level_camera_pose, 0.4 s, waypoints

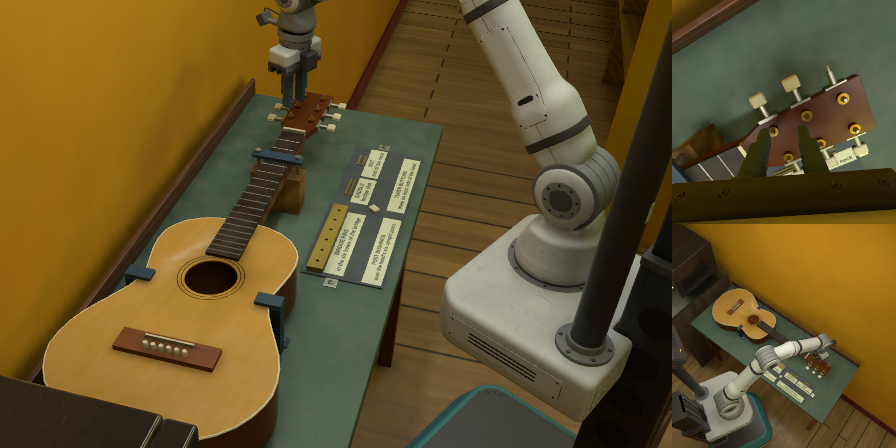R -45 796 1451, -1 100 0, 59 0 80, 29. Base. Camera 940, 3 61 79, 100 -5 0
R489699613499600500559500580029 B500500500

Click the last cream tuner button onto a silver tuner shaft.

R500699600500600500589500546029
